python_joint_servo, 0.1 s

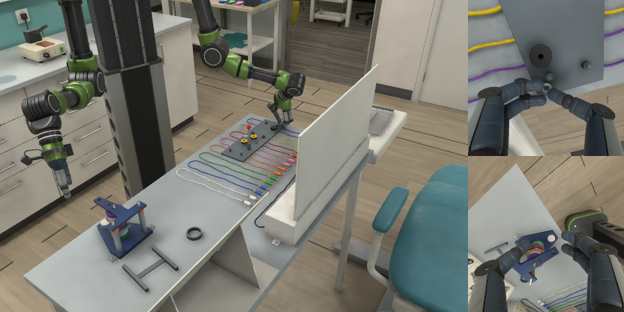R joints 34 -3 112 17 -72 154, 442 -429 202, 0 0 -100, -99 14 0, 48, tips 0 -33 145, 12 32 147, -12 32 146. L joints 47 5 71 -32 -105 -48, 262 509 16, -6 0 -100, -100 1 6, 2, tips 0 11 130, 12 -11 132, -12 -6 129. Torso joints 836. Base. Camera 1492 -518 909, -71 44 -55, 55 83 -3
right.servo_j([0.598, -0.058, 1.956, 0.299, -1.265, 2.690])
right.gripper.move(0.048)
right.move_thumb(0.000, -0.033, 0.145)
right.move_index(0.012, 0.032, 0.147)
right.move_middle(-0.012, 0.032, 0.146)
left.servo_j([0.828, 0.079, 1.241, -0.556, -1.834, -0.842])
left.gripper.move(0.002)
left.move_thumb(0.000, 0.011, 0.130)
left.move_index(0.012, -0.011, 0.132)
left.move_middle(-0.012, -0.006, 0.129)
torso.move(0.836)
base.move(0.000, 0.000, 0.000)

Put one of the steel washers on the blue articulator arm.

right.servo_j([0.600, -0.059, 1.957, 0.301, -1.265, 2.689])
right.move_index(0.012, 0.033, 0.146)
right.move_middle(-0.012, 0.031, 0.146)
left.servo_j([0.780, 0.000, 1.456, -0.605, -1.907, -0.964])
left.gripper.move(0.000)
left.move_thumb(0.000, 0.007, 0.127)
left.move_index(0.012, -0.007, 0.130)
left.move_middle(-0.012, -0.006, 0.130)
